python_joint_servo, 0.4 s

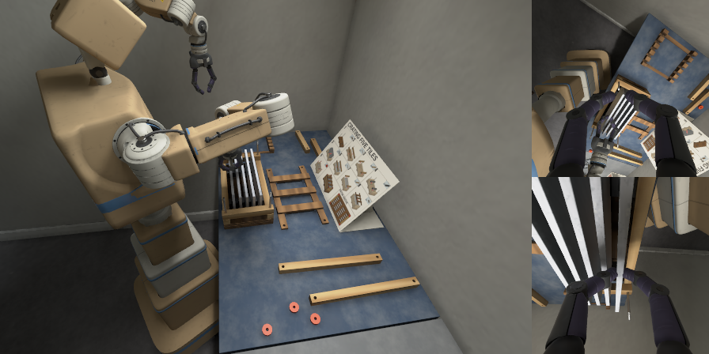R joints 99 13 -112 117 -53 -13 38, 326 -50 161, 13 29 -95, -89 46 2, 3, tips 0 -11 145, 0 9 146. L joints 141 19 -123 98 -70 45 -15, 385 207 392, 0 0 -100, 100 3 0, 14, tips 0 16 146, 0 -15 146. Torso joints 582. Base. Camera -43 -737 821, 47 57 -68, 79 -62 2
right.servo_j([1.729, 0.229, -1.957, 2.048, -0.929, -0.222, 0.666])
right.gripper.move(0.003)
right.move_thumb(0.000, -0.011, 0.145)
right.move_index(0.000, 0.009, 0.146)
left.servo_j([2.464, 0.329, -2.142, 1.711, -1.230, 0.781, -0.263])
left.gripper.move(0.014)
left.move_thumb(0.000, 0.016, 0.146)
left.move_index(0.000, -0.015, 0.146)
torso.move(0.582)
base.move(0.000, 0.000, 0.000)

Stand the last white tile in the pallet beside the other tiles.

right.servo_j([1.728, 0.215, -1.960, 2.052, -0.939, -0.235, 0.681])
right.gripper.move(0.000)
right.move_thumb(0.000, 0.015, 0.131)
right.move_index(0.000, -0.027, 0.121)
left.servo_j([2.464, 0.330, -2.142, 1.712, -1.229, 0.781, -0.263])
left.move_thumb(0.000, 0.015, 0.145)
